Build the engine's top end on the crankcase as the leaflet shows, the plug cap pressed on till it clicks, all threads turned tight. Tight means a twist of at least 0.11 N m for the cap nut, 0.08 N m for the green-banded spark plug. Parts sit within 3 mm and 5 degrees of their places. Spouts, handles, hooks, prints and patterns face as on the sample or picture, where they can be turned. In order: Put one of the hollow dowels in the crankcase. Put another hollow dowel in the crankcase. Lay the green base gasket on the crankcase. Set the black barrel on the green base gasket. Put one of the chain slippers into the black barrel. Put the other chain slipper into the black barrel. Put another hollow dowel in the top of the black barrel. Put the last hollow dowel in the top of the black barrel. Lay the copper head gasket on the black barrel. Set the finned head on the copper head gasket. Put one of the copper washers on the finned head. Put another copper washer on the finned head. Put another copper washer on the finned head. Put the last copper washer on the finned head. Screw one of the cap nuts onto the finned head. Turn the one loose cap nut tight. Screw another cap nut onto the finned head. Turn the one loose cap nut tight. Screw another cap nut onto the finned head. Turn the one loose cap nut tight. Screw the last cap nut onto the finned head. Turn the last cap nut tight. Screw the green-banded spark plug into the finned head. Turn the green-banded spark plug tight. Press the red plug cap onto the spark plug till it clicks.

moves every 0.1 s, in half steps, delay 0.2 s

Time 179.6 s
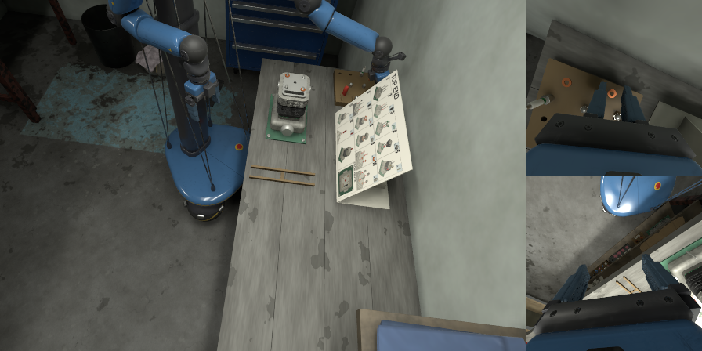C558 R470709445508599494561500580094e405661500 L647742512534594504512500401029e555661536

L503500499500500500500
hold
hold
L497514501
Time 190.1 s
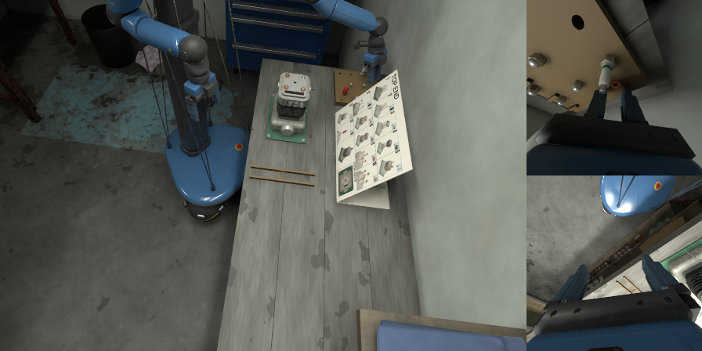C558 R470709445508599494561500579094e405661500 L645747532521594473579500561028e560660551

hold
L500504500
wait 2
L493480496500498500500
L481458490
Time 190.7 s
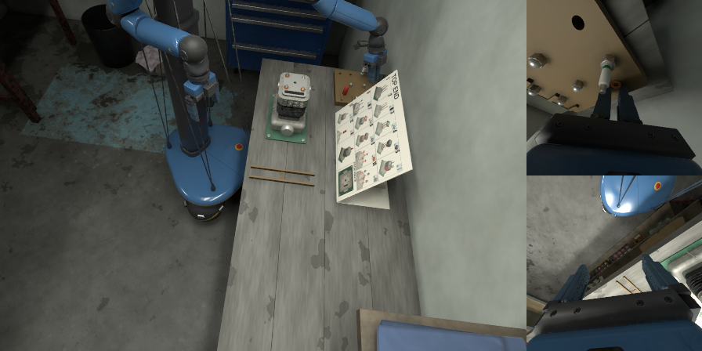C558 R470709445508599494561500580094e405661500 L645747532521594473579500561016e560660551

L457446475500496500500
L430444460500492500500
L415448452500492500500
L411452450500492500500
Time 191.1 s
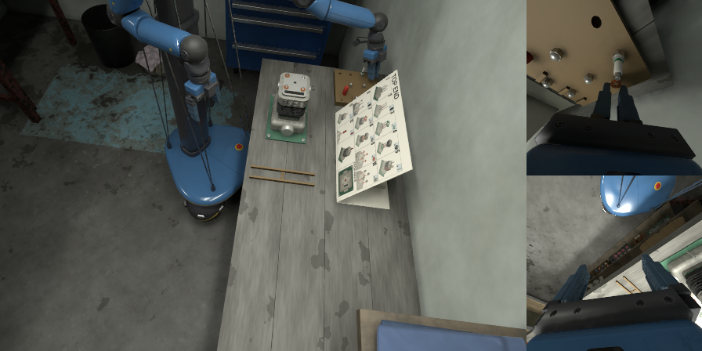C558 R470709445508599494561500580094e405661500 L641740529521594473578500563016e550666550

L411454450499492502500
L414456449497494501500
L414458449499494502500
L411456450499494502500
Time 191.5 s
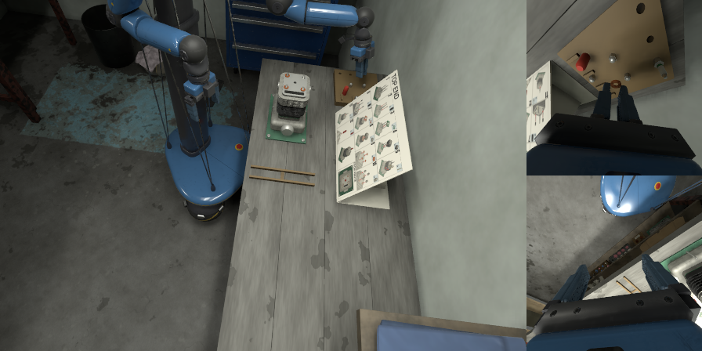C558 R470709445508599494561500579094e405661500 L622729519523594475573500568016e530673549

L411454450500494500500
L411454450500494500500
L413452451499492502500
L413452451499492502500
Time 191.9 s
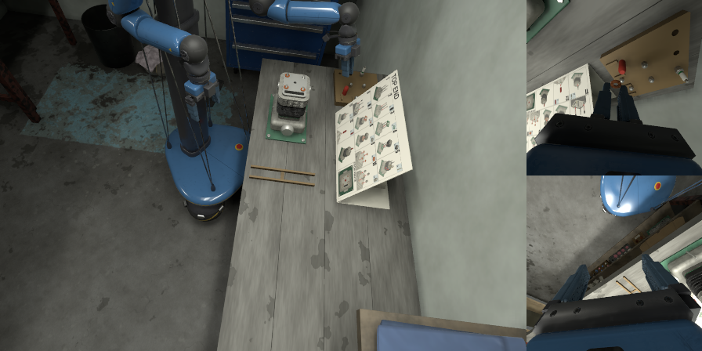C558 R470709445508599494561500580094e405661500 L603720508525594476570499571016e514676551

L414454449499494502500
L416454450499494502500
L413454451499494502500
L413460451499492502500
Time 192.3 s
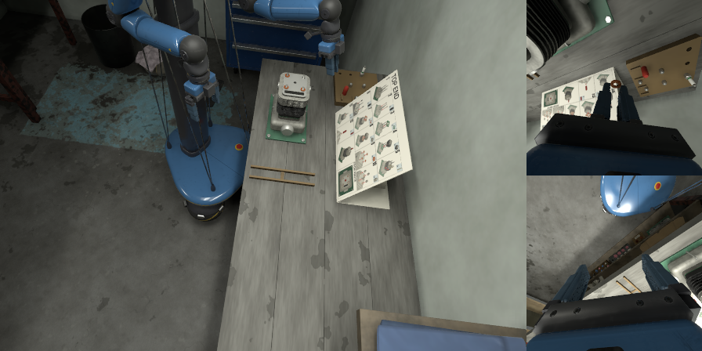C558 R470709445508599494561500580094e405661500 L583709498526594478566500575016e505676555

L427472459500492500500
L443482467500494500500
L460492476
L474498486499498502500
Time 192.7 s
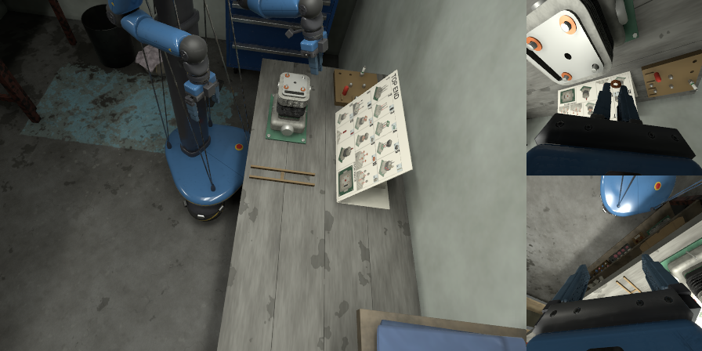C558 R470709445508599494561500579094e405661500 L566701488527594480562499579016e504676559

L484502491
L491502495
hold
L498500499
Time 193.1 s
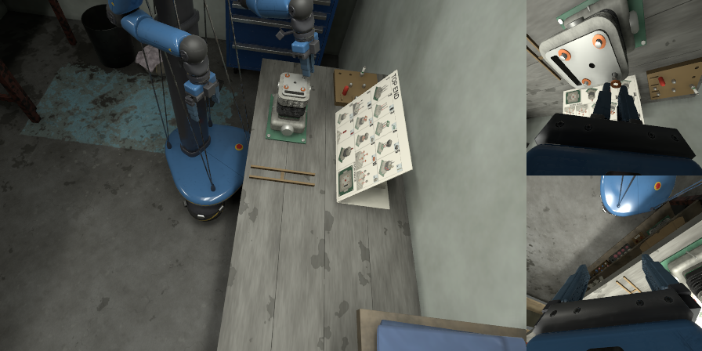C558 R470709445508599494561500580094e405661500 L559700485527594480560500580016e505676559

hold
hold
L500506500
L500514500
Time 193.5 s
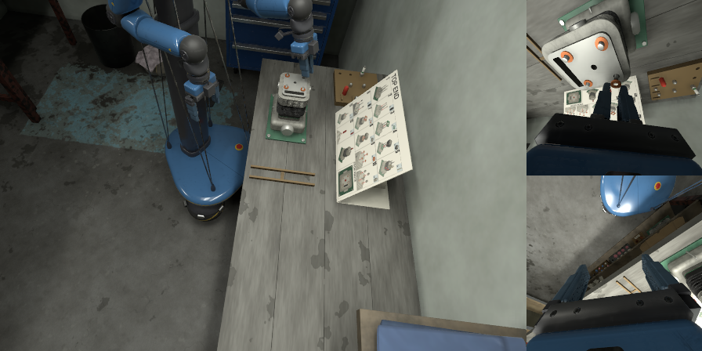C558 R470709445508599494561500580094e405661500 L558700484527594480560500580016e505676560

L500516500
L500512500
L500506500
hold
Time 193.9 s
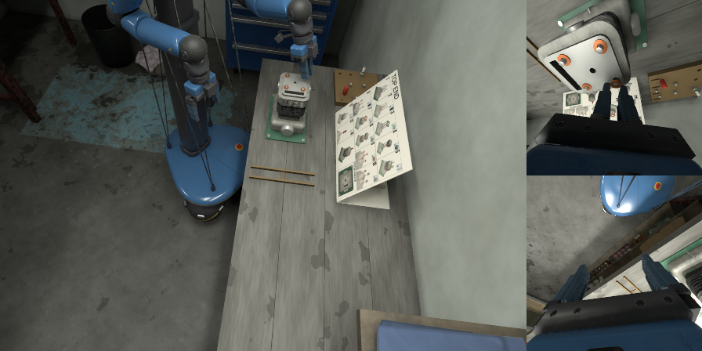C558 R470709445508599494561500580094e405661500 L558703484527594480560500580016e504675560

hold
L500506500
L500512500500498500510
L500510500500498500509
hold
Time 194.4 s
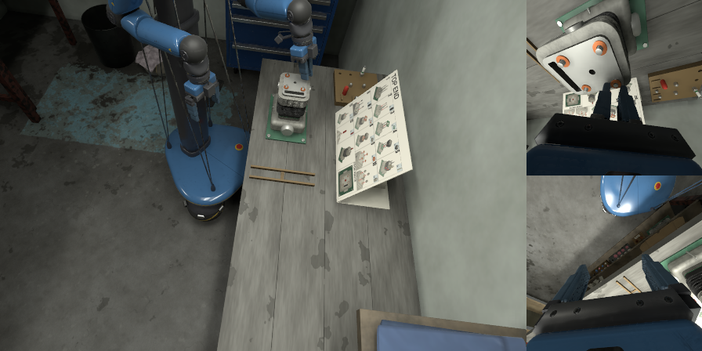C558 R470709445508599494561500580094e405661500 L558704484527594480560500580016e504675561

L500500500
hold
hold
hold
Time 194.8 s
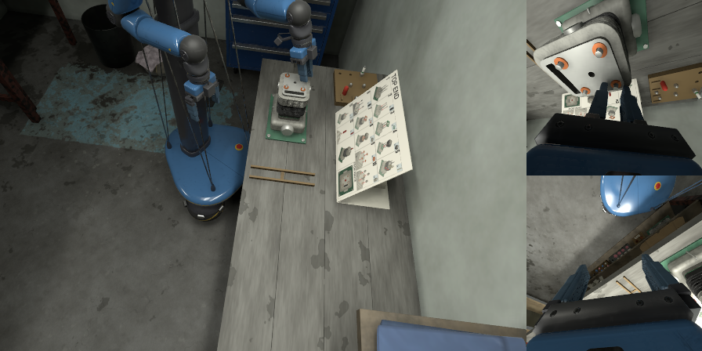C558 R470709445508599494561500580094e405661500 L558705484527594480559500581025e504675561

hold
L515484501499490502500
L533470506498478504497
L558486520500462504500
L579514535502450508500
L584536547503448511500
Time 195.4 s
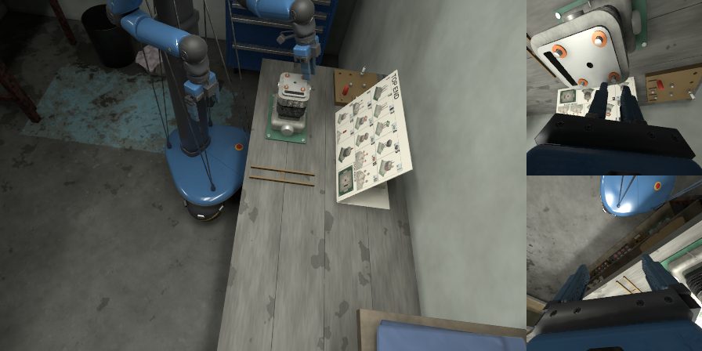C558 R470709445508599494561500580094e405661500 L562702485527594481553501585025e505676558

L580546554503450511500
L574552558503452511500
L571554558502452513500
L569556557502454513500
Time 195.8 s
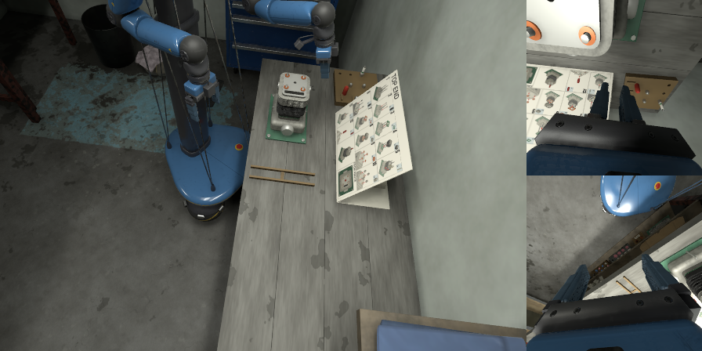C558 R470709445508599494561500580094e405661500 L579708494525597493517502598022e510676551

L570556556501454512500
L573554555498454512500
L573554555498454512500
L572554552496452512500
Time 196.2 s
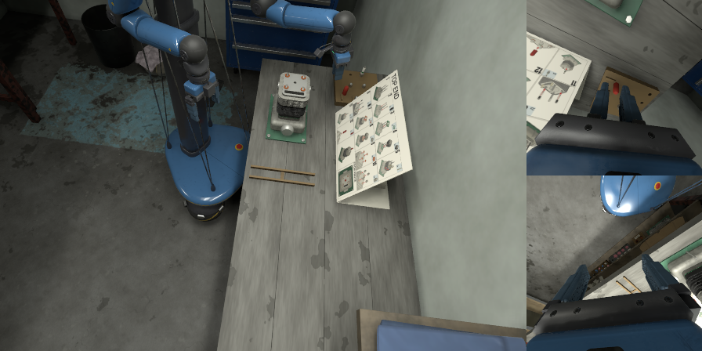C558 R470709445508599494561500580094e405661500 L595721507516599502481501598022e519675547

L567552549494452511500
L554544538495458509500
L540534526496466507500
L525522516495476504500
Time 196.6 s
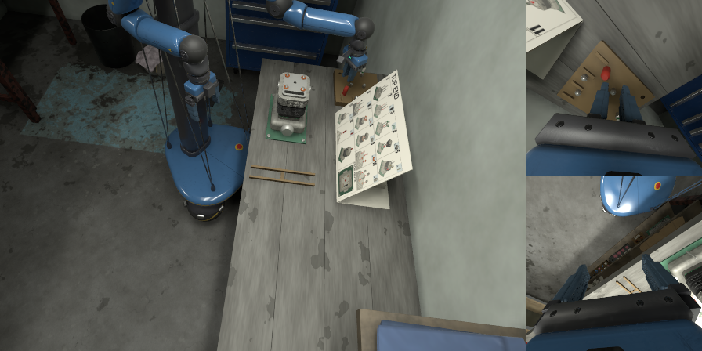C558 R470709445508599494561500580094e405661500 L611733518505600502447500585022e533672544

L515514510497484501500
L508510506500490500500
L505506503500494500500
hold
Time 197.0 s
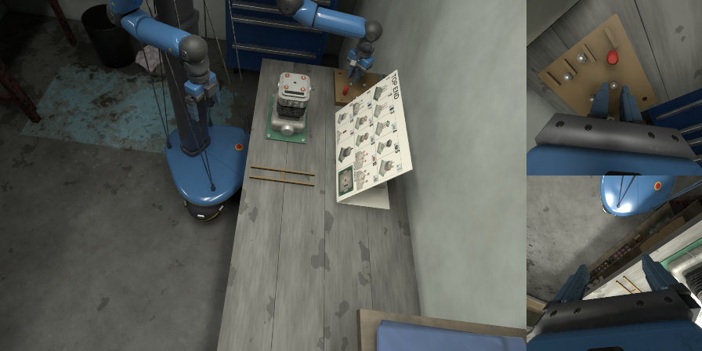C558 R470709445508599494561500580094e405661500 L617739522500600500431500573022e541670544

hold
L500500500
hold
L500504500
L499524502
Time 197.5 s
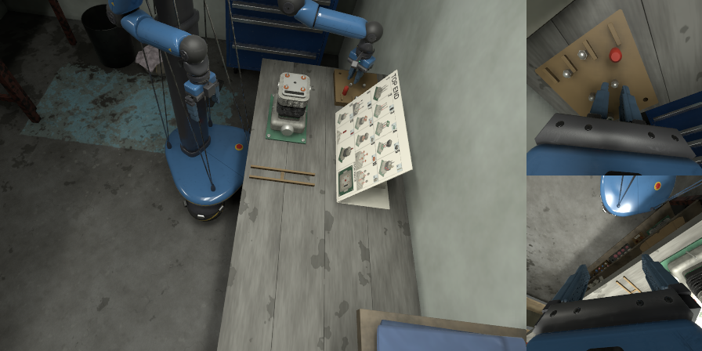C558 R470709445508599494561500580094e405661500 L618739523500600500429500571022e542669544

L497542501
L499540502
L500528500
hold
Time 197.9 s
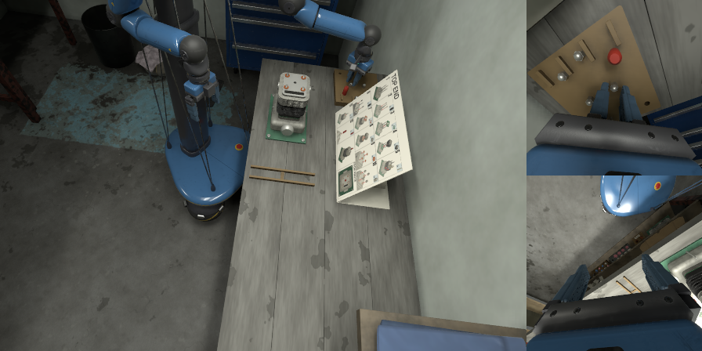C558 R470709445508599494561500580094e405661500 L618745523500600500429500571022e543669543

L500502500
L500500500500500500478
hold
L500498500
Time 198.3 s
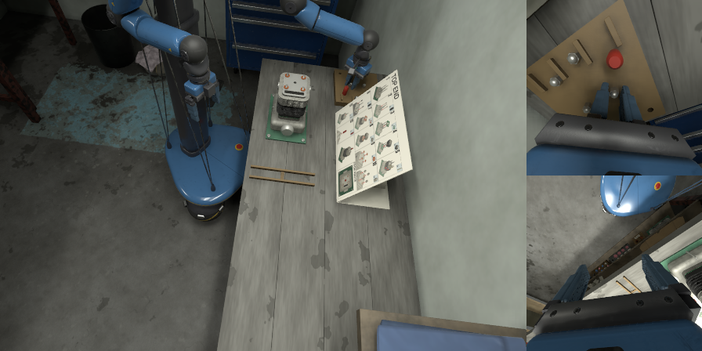C558 R470709445508599494561500580094e405661500 L618748523500600500429500571022e544668543

hold
hold
hold
hold
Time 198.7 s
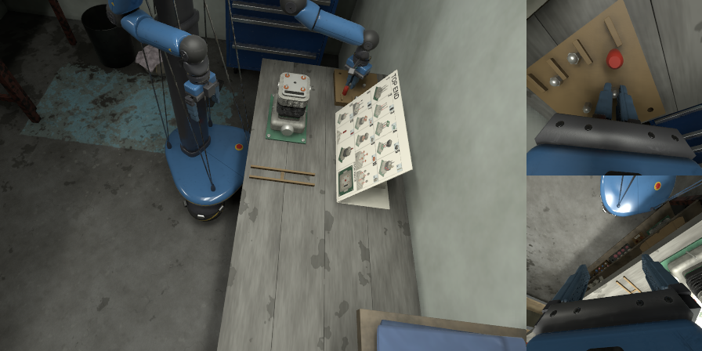C558 R470709445508599494561500580094e405661500 L618748523500600500429500571013e544668543

hold
L499478497
L498454490500496500500
L494438469499490502500
L488430450501484503500
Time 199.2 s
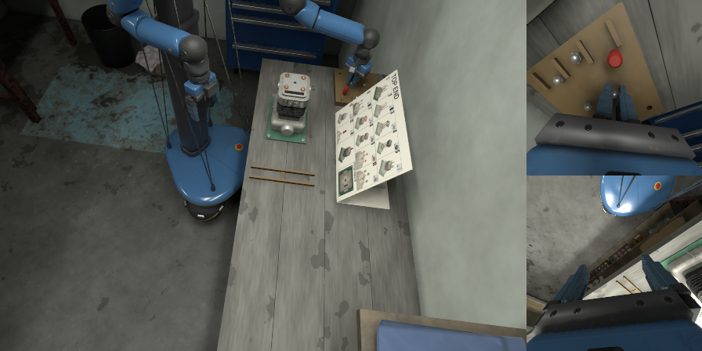C558 R470709445508599494561500580094e405661500 L618745522500600500429500571013e543669543

L484428437501482503500
L482430431501482503500
L481432429501482503500
L484434428501482503500
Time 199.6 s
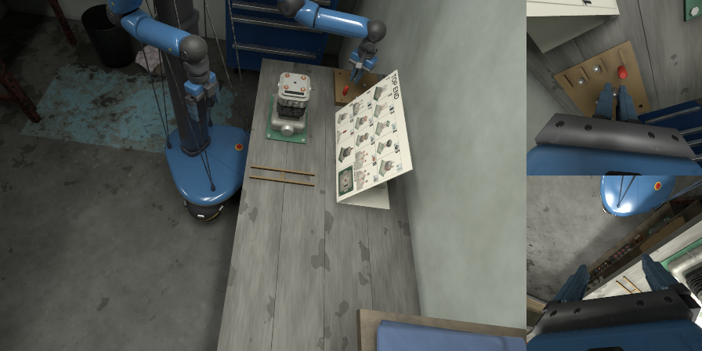C558 R470709445508599494561500579094e405661500 L615730511499600500421499562013e541669541

L487436427499482502500
L489438424499482502500
L497442421498480499500
L505448423499480497500
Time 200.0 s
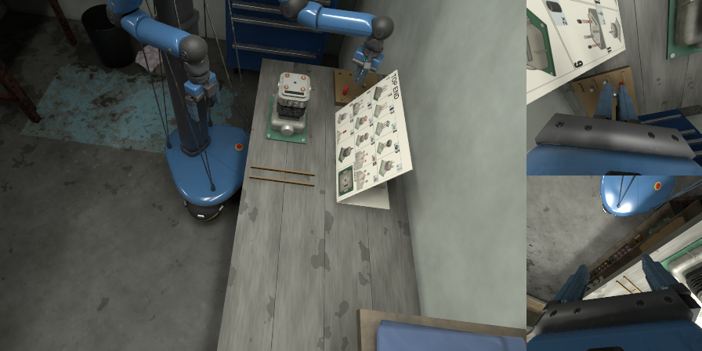C558 R470709445508599494561500580094e405661500 L611715495498600501413498550013e543667534

L510462435499486497500
L512474452499490497500
L508488477
hold
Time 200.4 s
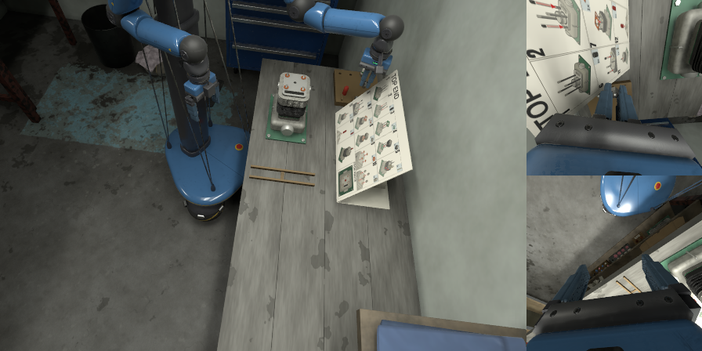C558 R470709445508599494561500580094e405661500 L612705479499600500408499539013e548662525

hold
hold
L500500500
hold
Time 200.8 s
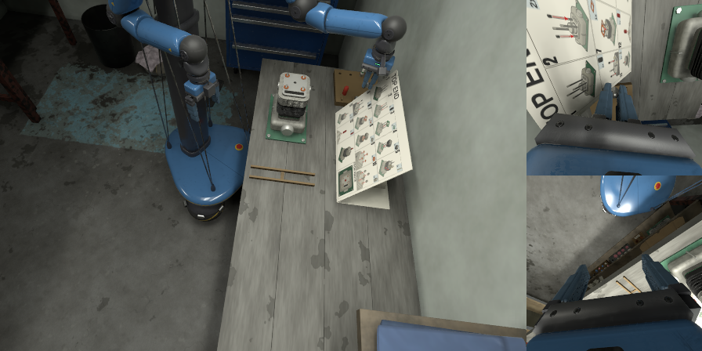C558 R470709445508599494561500580094e405661500 L613704478500600500407500537013e549661523

B497499500
B489498500
B478496500
B467493500
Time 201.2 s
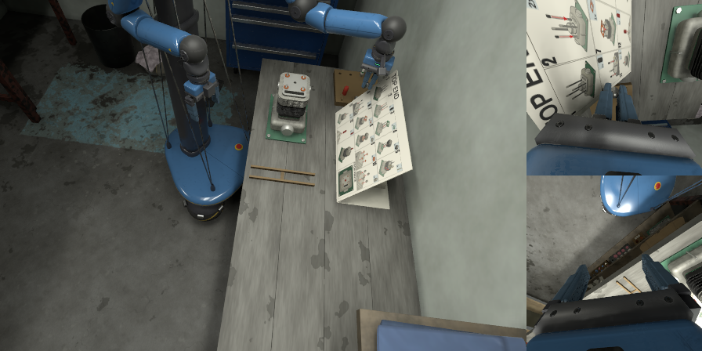C558 R469710445508600494561500579094e404661500 L613705478500600500407500537013e549661524

B457491500
B448490500
B442488500
B439487500
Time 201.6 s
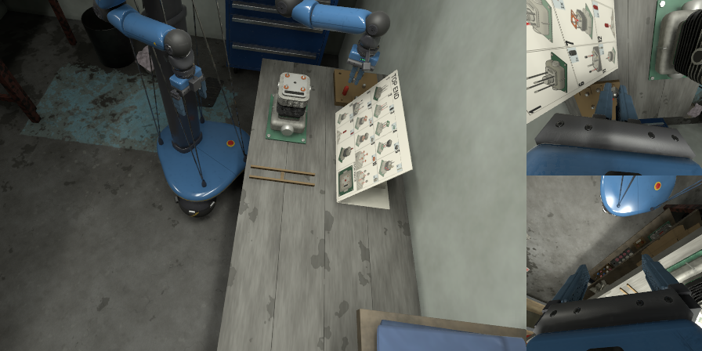C558 R455710452508600494561500580094e392661506 L599705485499600500407499537013e537661529

B437487500
B438488499
B440488499
B444489500
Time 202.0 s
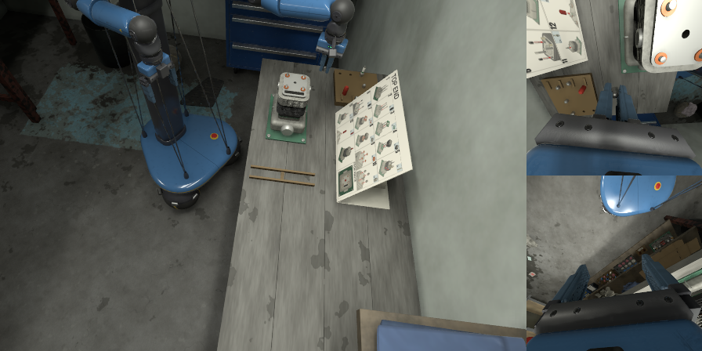C558 R429709464508599494561500579094e367661518 L572704497500600500407500537013e512661541

B450490500
B459492500
B469493500
B479495500
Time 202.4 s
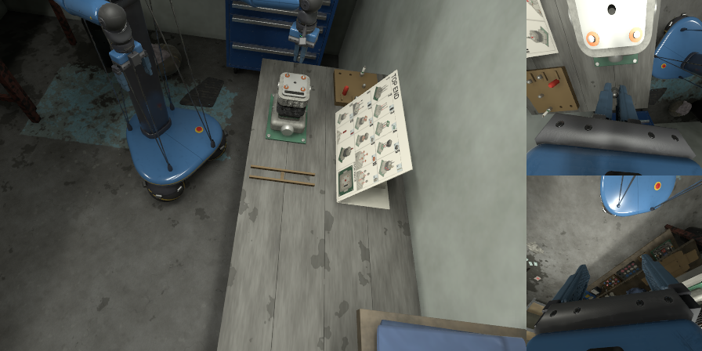C558 R407709476508599494561500579094e344661529 L550704508500600500407500538013e489661553

B490498500
hold
hold
hold
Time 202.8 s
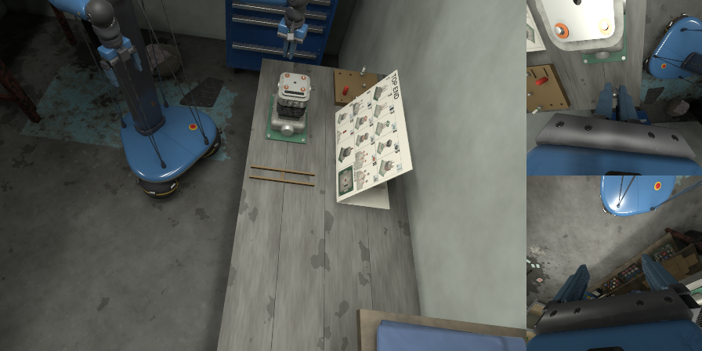C558 R399709479509599494561500579094e335660534 L543704512500600500407500538013e480661557

hold
hold
L492490477 B500500500
L491486450
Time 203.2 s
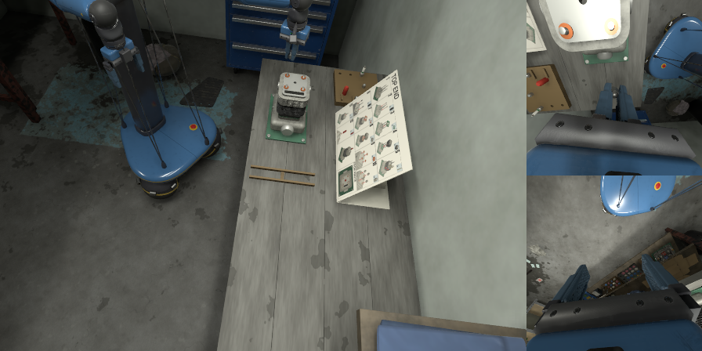C558 R401710478508599494561500579094e335661534 L544705511500600500407500538013e480661557

L491484427
L491484420
L490484434
L491488454
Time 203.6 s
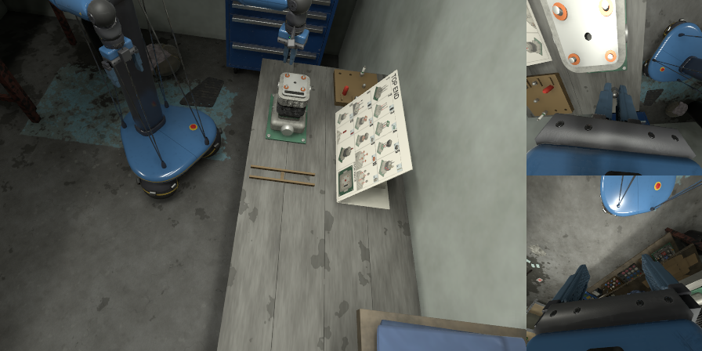C558 R400709479508599494561500579094e335661534 L542702499500600500407500538013e482658552

L494492469
L496498482
L498500490
L499502493
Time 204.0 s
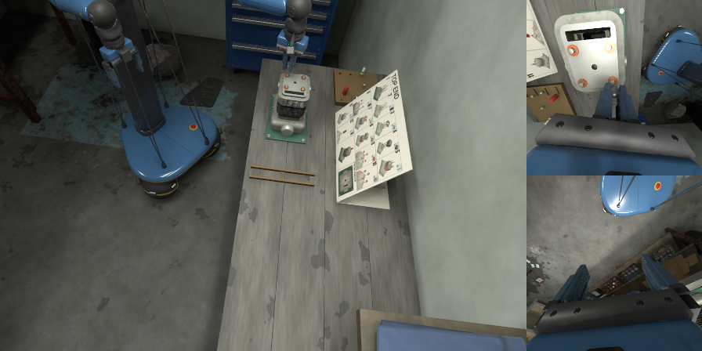C558 R400709478508599494561500579094e335661534 L540700490500600500407500538013e483653545

L501502494
hold
hold
hold
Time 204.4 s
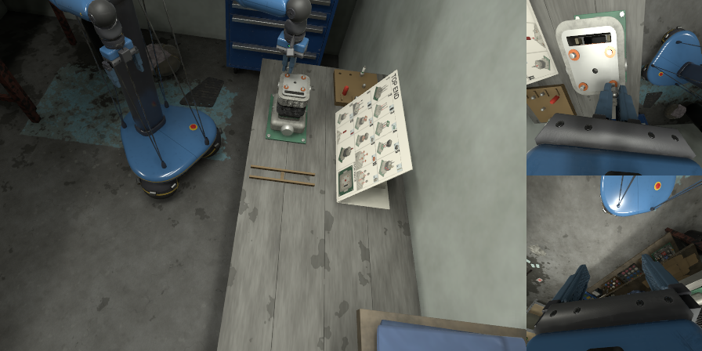C558 R401709478508599494561500579094e335661534 L540700488500600500407500538013e483652543

L502510501500498500500
L503522499
L503522499
L501516498
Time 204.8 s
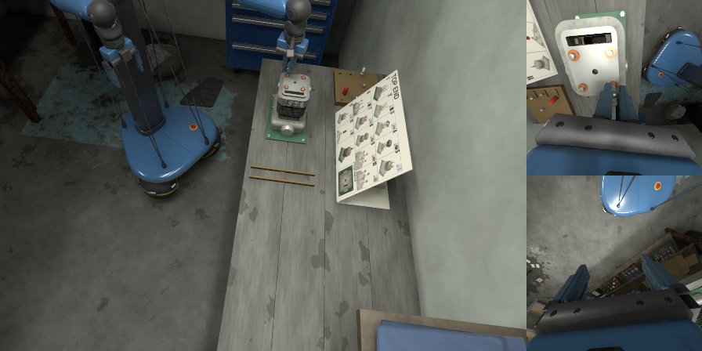C558 R400709478508599494561500579094e335661534 L540702488500600500407500537013e484652543

L500508500
L497504501
hold
hold
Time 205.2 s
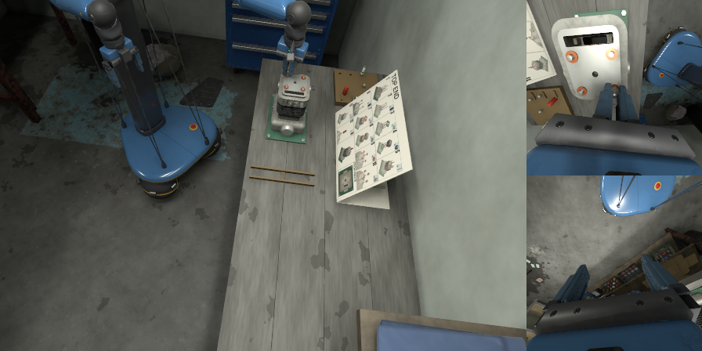C558 R400709478508599494561500579094e335660534 L541704488500600500407500537013e484652543

L497504501500550500500
L497504501500598500500
L497504501500616500500
L499504502500618500500
L499504502500618500500
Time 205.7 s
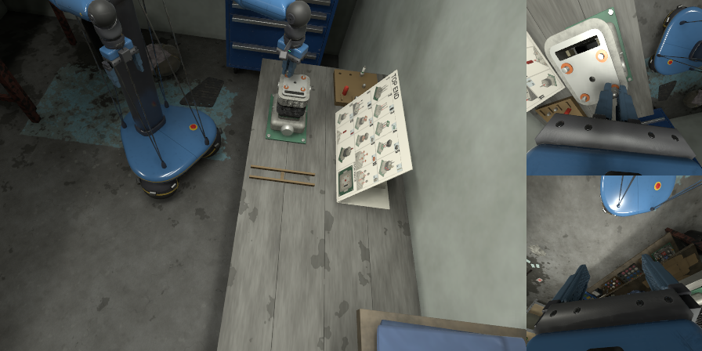C558 R400709478508599494561500579094e335661534 L541704488500600500426500567013e484652543

L497504501500618500500
L497504501500618500500
L497504501501618498500
L497504501501618498500
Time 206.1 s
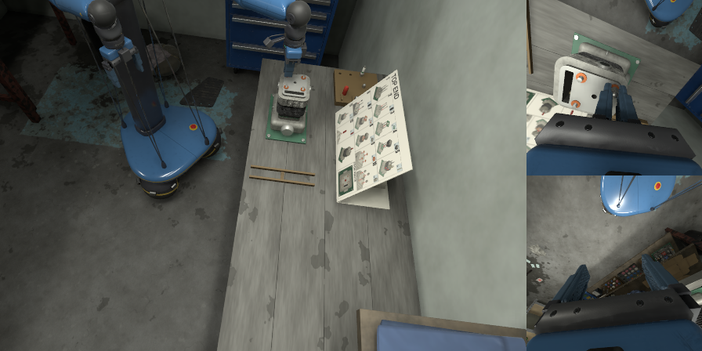C558 R400709478508599494561500579094e335661534 L541704488500600500505500600013e484652544

L497504501502618501500
L497504501502620501500
L497504501502620501500
L497504501503618499500
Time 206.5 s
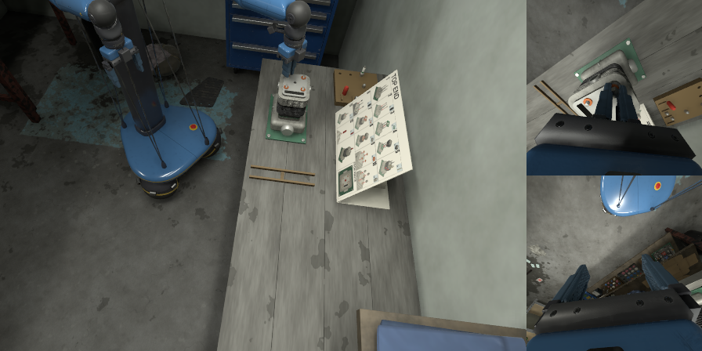C558 R400709478508599494561500579094e335661534 L541704488500600500581500559013e484652544

L497504501501618498500
L497504501500618500500
L497502501500618500500
L497502501500618500500
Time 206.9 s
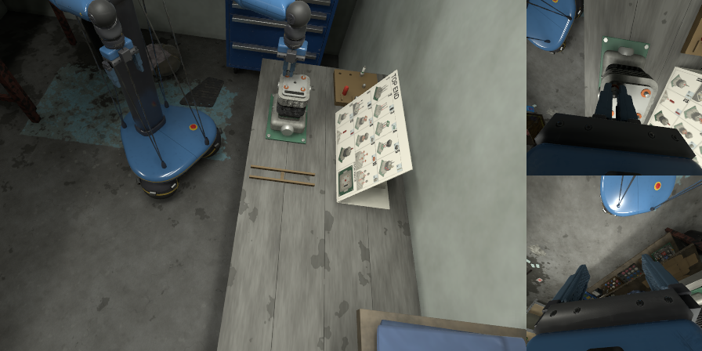C558 R401709478508599494561500579094e335661534 L541704488500600500596500474013e483652544

L497502501500618500500
L497502501500618500500
L497502501501618498500
L497502501501618498500
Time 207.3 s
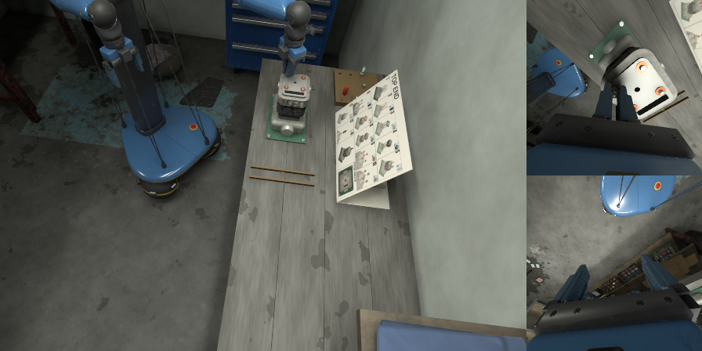C558 R401709478508599494561500579094e335661534 L541704488500600500541500409013e484652544

L497502501500610500510
L497502501500570500509
hold
hold
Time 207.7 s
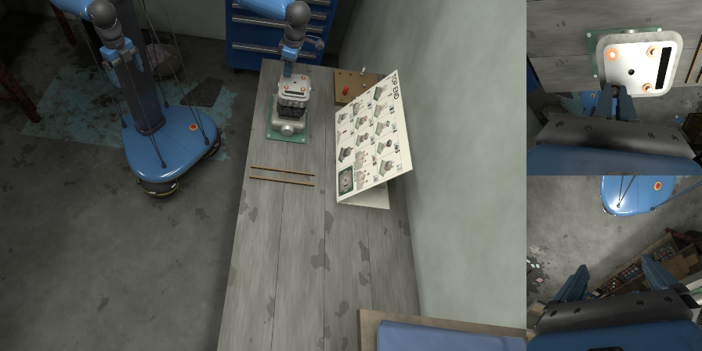C558 R401709478508599494561500579094e335661534 L541704488500600500457500410013e483652544

hold
L500498500500500500500
hold
hold
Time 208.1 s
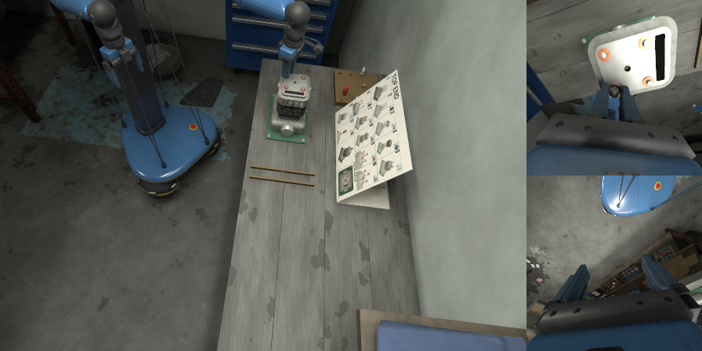C558 R400709478508599494561500579094e335661534 L541705488500600500447500415022e483652544

hold
L500500500500452500500
L500498500500404500500
L500498500500386500500
